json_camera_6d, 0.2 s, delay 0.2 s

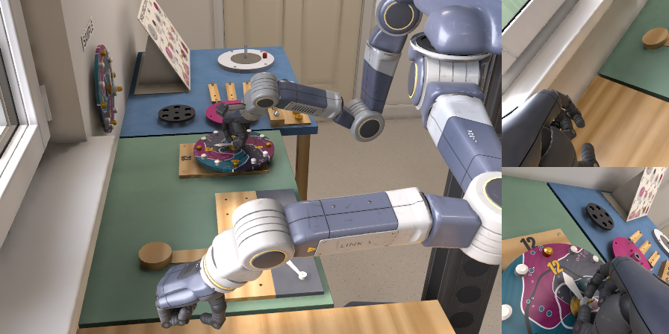R -45 -57 1489, -2 84 54, -53 -47 71, 3, tips 18 34 104, 19 59 106, 6 45 63, -10 43 56, -22 42 51. L -85 229 810, 1 85 53, 94 18 -30, 12, tips 17 -28 106, 17 -66 108, 6 -43 74, -10 -40 66, -21 -39 59. Base. Camera 760, -1 -85 -52
{"right": {"position": [-0.045, -0.057, 1.489], "rotation": [-0.848, 0.267, -0.458, -0.529, -0.467, 0.709], "gripper": 0.003, "thumb": [0.018, 0.034, 0.104], "index": [0.019, 0.059, 0.106], "middle": [0.006, 0.045, 0.063], "ring": [-0.010, 0.043, 0.056], "little": [-0.022, 0.042, 0.051]}, "left": {"position": [-0.085, 0.229, 0.810], "rotation": [0.347, -0.497, 0.795, 0.938, 0.175, -0.300], "gripper": 0.012, "thumb": [0.017, -0.028, 0.106], "index": [0.017, -0.066, 0.108], "middle": [0.006, -0.043, 0.074], "ring": [-0.010, -0.040, 0.066], "little": [-0.021, -0.039, 0.059]}, "base": [0.000, 0.000, 0.000]}

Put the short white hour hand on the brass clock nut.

{"right": {"position": [-0.046, -0.058, 1.488], "rotation": [-0.848, 0.278, -0.451, -0.529, -0.453, 0.717], "gripper": 0.000, "thumb": [0.019, 0.048, 0.099], "index": [0.021, 0.044, 0.101], "middle": [0.006, 0.045, 0.063], "ring": [-0.010, 0.042, 0.056], "little": [-0.022, 0.042, 0.051]}, "left": {"position": [-0.088, 0.229, 0.811], "rotation": [0.347, -0.497, 0.795, 0.938, 0.173, -0.302], "gripper": 0.012, "thumb": [0.017, -0.028, 0.106], "index": [0.017, -0.066, 0.107], "middle": [0.006, -0.043, 0.074], "ring": [-0.010, -0.040, 0.066], "little": [-0.021, -0.039, 0.059]}, "base": [0.000, 0.000, 0.000]}
